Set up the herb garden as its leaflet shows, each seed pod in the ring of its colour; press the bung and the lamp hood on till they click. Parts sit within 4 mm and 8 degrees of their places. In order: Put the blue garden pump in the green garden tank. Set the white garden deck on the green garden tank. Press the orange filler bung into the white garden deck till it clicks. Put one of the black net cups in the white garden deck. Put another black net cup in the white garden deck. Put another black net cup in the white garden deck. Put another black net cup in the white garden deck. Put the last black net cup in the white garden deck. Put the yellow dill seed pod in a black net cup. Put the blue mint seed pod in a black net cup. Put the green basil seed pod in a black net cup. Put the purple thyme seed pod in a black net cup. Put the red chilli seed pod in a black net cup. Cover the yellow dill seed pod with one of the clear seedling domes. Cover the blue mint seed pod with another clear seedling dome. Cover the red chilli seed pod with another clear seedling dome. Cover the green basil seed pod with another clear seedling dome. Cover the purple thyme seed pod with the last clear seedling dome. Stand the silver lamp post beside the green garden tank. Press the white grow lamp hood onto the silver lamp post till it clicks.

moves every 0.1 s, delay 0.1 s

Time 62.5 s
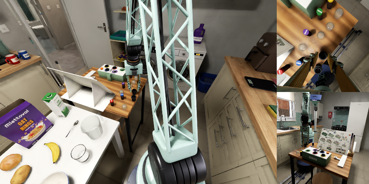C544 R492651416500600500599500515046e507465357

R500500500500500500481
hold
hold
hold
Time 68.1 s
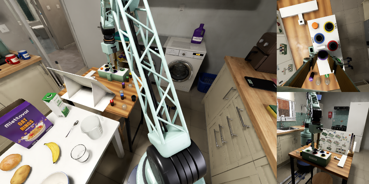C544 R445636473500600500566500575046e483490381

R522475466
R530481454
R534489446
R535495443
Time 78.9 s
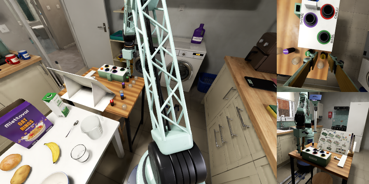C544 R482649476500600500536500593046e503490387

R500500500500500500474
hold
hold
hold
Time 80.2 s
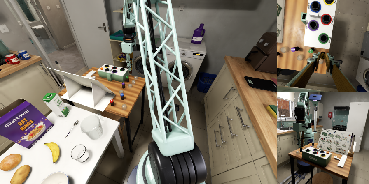C544 R482633476499600501536499593024e504483381

R489463504
R477471508
R458481515
R443487520
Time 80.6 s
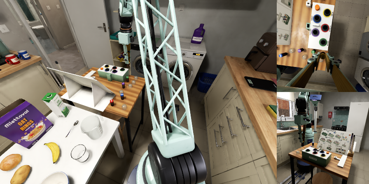C544 R475617478499600500536500593024e503479376

R434493523
R433497523
R433501523
R434505523
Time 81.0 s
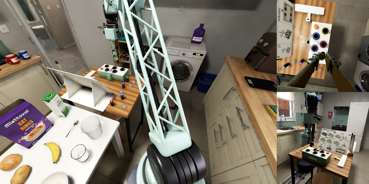C544 R449614488501600499536501593024e489489383

R440509521
R447511518
R461516514
R474520509
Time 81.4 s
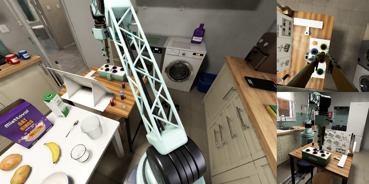C544 R425617496501600499536501593024e474506392

R488519505
R496513501
R500507500
hold
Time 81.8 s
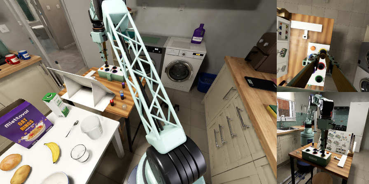C544 R420623498500600500536500593024e470512395

hold
R499502500
R499504500
R500505500
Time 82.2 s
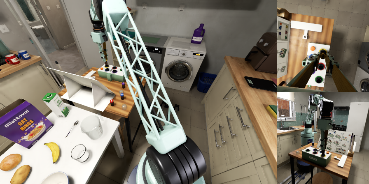C544 R420624498499600500536500593024e470511394

R500505500
R500505500
R500506500
R500506500
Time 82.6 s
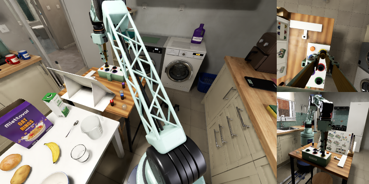C544 R420626498500600500536500593024e470512395

R500506500
R500509500
R500514500
R500516500
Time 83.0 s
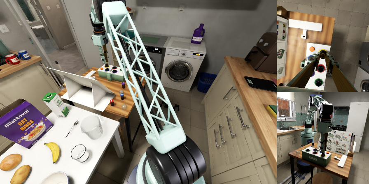C544 R420630498500600500536500593024e470513396

R500516500
R500512500
R500509500
R500505500
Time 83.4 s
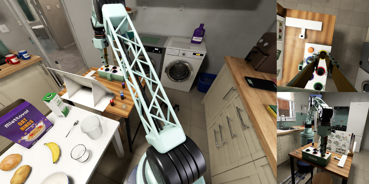C544 R420636498500600500536500593024e469515397

R500503500
hold
R500501500
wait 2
R500501500500500500515
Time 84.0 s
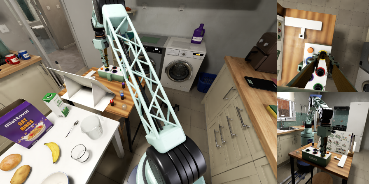C544 R420637498500600500536500593024e469515397

hold
hold
hold
hold
hold
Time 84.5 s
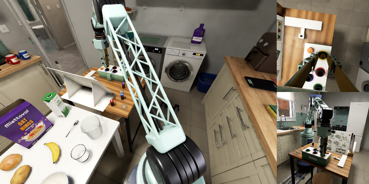C544 R420637498500600500536500593040e469515397

R500495500
R500487499
R504477492
R511470479
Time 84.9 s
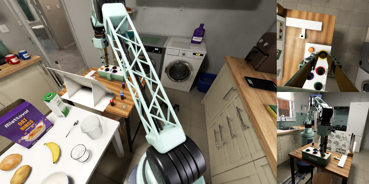C544 R420633497499600500536500593040e469514396

R518470465
R524477453
R527486446
R530491441
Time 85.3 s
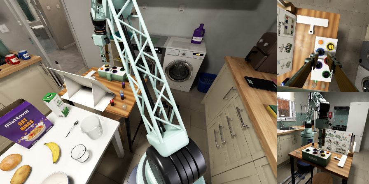C544 R428623481499600501536499593040e476496384

R531495439
R532500438
R532503438
R532506438
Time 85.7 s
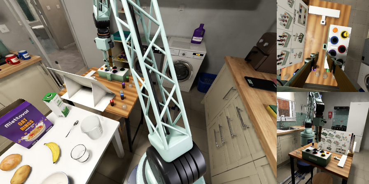C544 R441622455498600502536498593040e485476365

R532508439
R531511439
R531513440
R530516441
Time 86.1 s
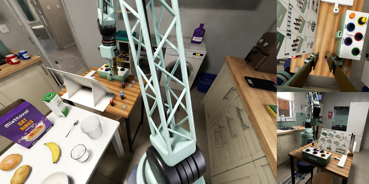C544 R454626429498600502536498593040e493464349

R528519445
R525522451
R520524462
R513526475
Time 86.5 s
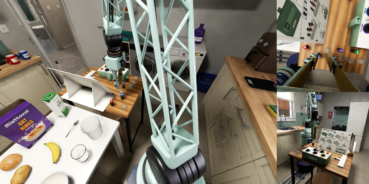C544 R466634407498600502536499593040e498457339

R507523487
R503517495
R501510498
R500505500
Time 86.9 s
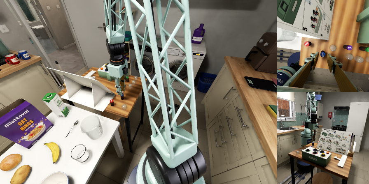C544 R468643401499600500536500593040e497459342

hold
R500500500
hold
R500503500
R499509500
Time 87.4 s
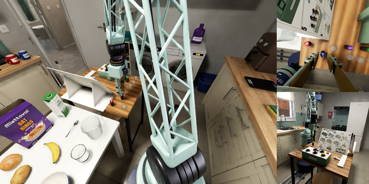C544 R468644401499600500536500593040e496460343

R499514500
R500513500
R500509500
hold
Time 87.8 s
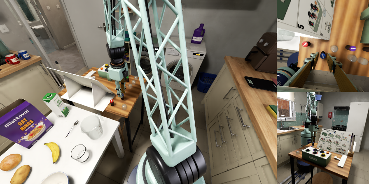C544 R468649401500600500536501593040e494462347

hold
hold
R500500500500500500481
hold
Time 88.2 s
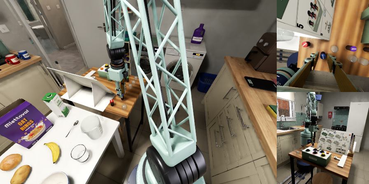C544 R468649401500600500536500593040e494463348

hold
hold
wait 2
R500497500
R500489501
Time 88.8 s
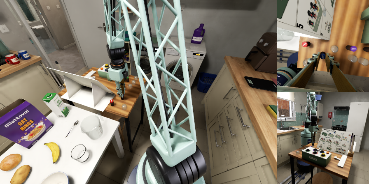C544 R468649401500600500536500593024e494463348

R498478504
R493466513
R487459524
R479459537
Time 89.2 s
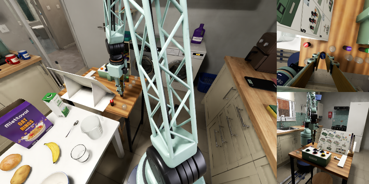C544 R467640404499600500536500593024e496459342

R473464548
R469471555
R468476558
R467481559
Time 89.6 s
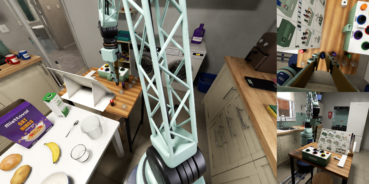C544 R457624422500600498536501593024e495461344

R467485560
R466490561
R466493561
R466497561
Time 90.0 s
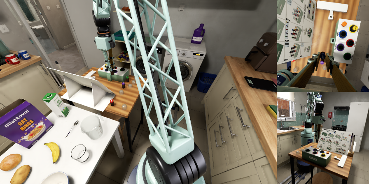C544 R443617447501600497536502593024e487471359

R467500558
R471505552
R476510544
R483516531
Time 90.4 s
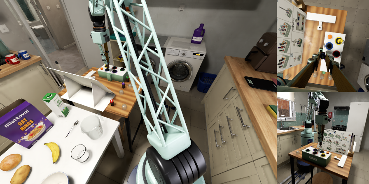C544 R430616471501600497536502593024e478487376

R489519519
R495516508
R499511503
R500505500
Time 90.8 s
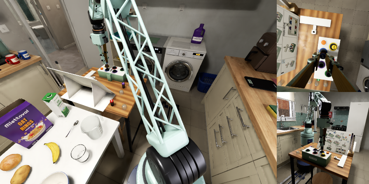C544 R425622481500600499536501593024e474496383

hold
hold
hold
R500501500
R500503500
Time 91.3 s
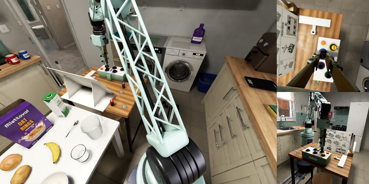C544 R425624481500600500536500593024e474495383

R500504500
R500505500
R500505500
R500507500
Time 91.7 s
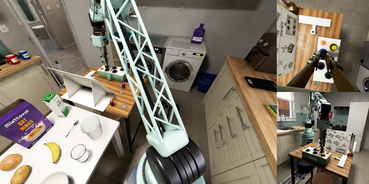C544 R425625481500600500536501593024e474496383

R500510500
R500514500
R500516500
R500516500
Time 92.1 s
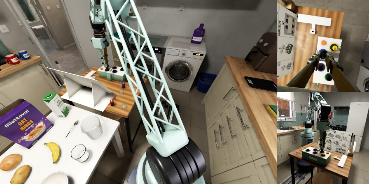C544 R425629481500600499536501593024e473498384

R500514500
R500511500
R500507500
R500504500
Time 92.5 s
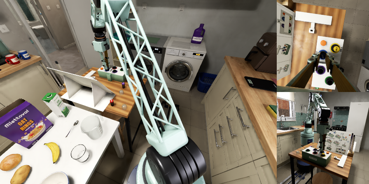C544 R425636481500600499536501593024e473500386

R500502500
hold
hold
R500501500500500500515
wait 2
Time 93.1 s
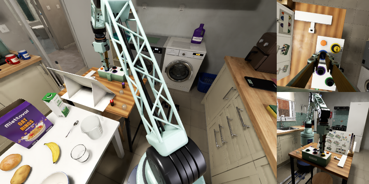C544 R425637481500600500536500593024e473500386

hold
hold
hold
R500495500
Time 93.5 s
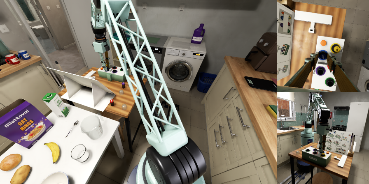C544 R425637481500600500536500593040e473500386

R500488500
R507481497
R520476492
R536478486
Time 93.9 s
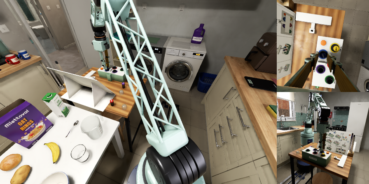C544 R426632480500600500536500593040e474498384

R549483480
R557492477
R560498476
R559505477
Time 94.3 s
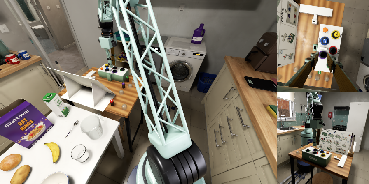C544 R445625473499600501536500593040e486484376

R557512477
R549519480
R538525485
R524530490
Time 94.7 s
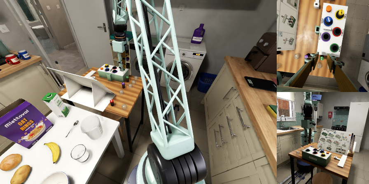C544 R468630463498600501536500593040e498476371

R511529495
R502524499
R500516501
R500507500
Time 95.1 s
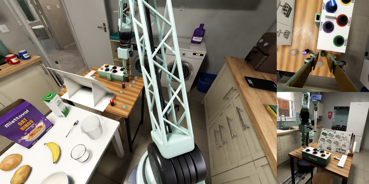C544 R475642460499600500536501593040e500479375

R500503500
hold
hold
hold
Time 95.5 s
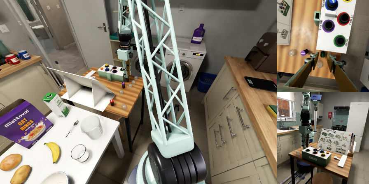C544 R475644460500600500536501593040e499480376

R500507499
R500513499
R500515500
R500510500
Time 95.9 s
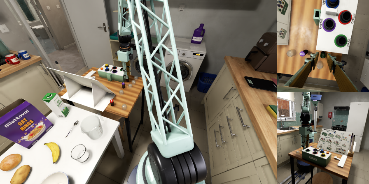C544 R475647460500600499536501593040e499481377

hold
R500501500
hold
hold
R500500500500500500481
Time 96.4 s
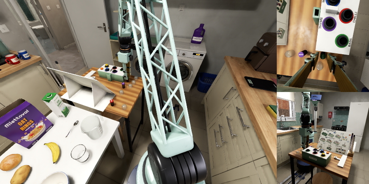C544 R475649460500600500536500593040e499483379

hold
hold
hold
R500499500
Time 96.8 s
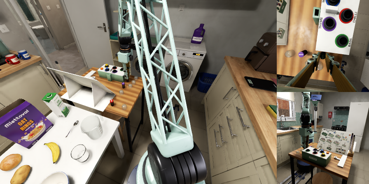C544 R475649460500600500536500593024e499483379

R500493500
R500484500
R501470500
R501460500
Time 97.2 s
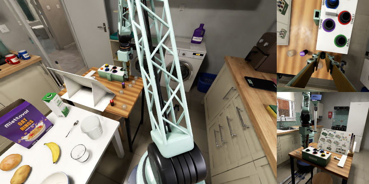C544 R475645460500600500536500593024e499481377

R500454500
R499455501
R497461504
R494469510
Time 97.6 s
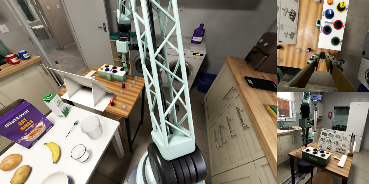C544 R475625460499600501536500593024e502473368

R485478524
R478485536
R474495541
R476504538
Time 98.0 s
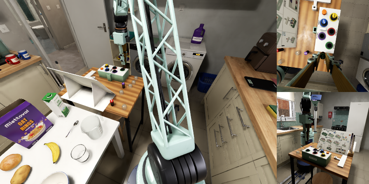C544 R469616471500600499536501593024e500476370

R482513527
R490519516
R496517507
R499512502
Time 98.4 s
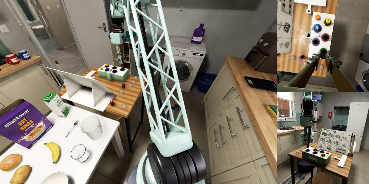C544 R462621481500600498536501593024e495486381

hold
R500502500
hold
hold
R499501501
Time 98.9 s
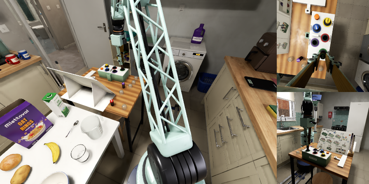C544 R462624481500600500536500593024e495486381

R499502501
R499504501
R500505500
R500506500
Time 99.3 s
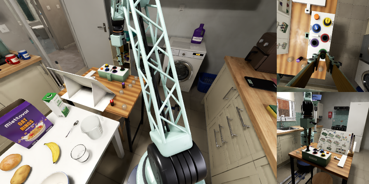C544 R462625482500600500536501593024e494487382

R500507500
R500510500
R500514500
R500516500
